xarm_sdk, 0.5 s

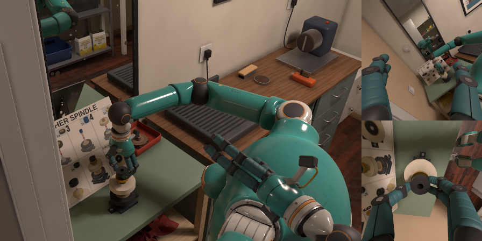R 487 9 163, -1 0 -100, -100 8 1, 30, tips 0 -28 145, 12 20 146, -12 18 146. L 51 248 615, 86 -51 -1, -41 -68 -61, 126, tips 0 75 145, 12 -74 147, -12 -74 147. Base. Camera -81 789 1085, 34 -73 -59, -88 -46 6
right.set_servo_cartesian([487.4, 8.6, 162.7, 179.6, 0.2, -94.7])
right.set_gripper_position(199)
right.move_thumb(0.0, -27.9, 144.9)
right.move_index(11.5, 19.6, 146.4)
right.move_middle(-11.5, 18.0, 145.8)
left.set_servo_cartesian([51.3, 248.3, 615.4, -90.9, -52.5, -119.7])
left.set_gripper_position(850)
left.move_thumb(0.0, 75.1, 145.5)
left.move_index(11.5, -74.1, 146.5)
left.move_middle(-11.5, -74.1, 146.5)
base.move(0.0, 0.0, 0.0)

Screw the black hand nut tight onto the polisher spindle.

right.set_servo_cartesian([489.4, 10.2, 160.5, 179.6, -0.2, -155.3])
right.set_gripper_position(98)
right.move_thumb(0.0, -15.5, 141.3)
right.move_index(11.5, 9.1, 142.6)
right.move_middle(-11.5, 9.9, 143.0)
left.set_servo_cartesian([51.3, 248.1, 615.6, -90.9, -52.5, -119.7])
base.move(-0.2, 0.1, 0.0)
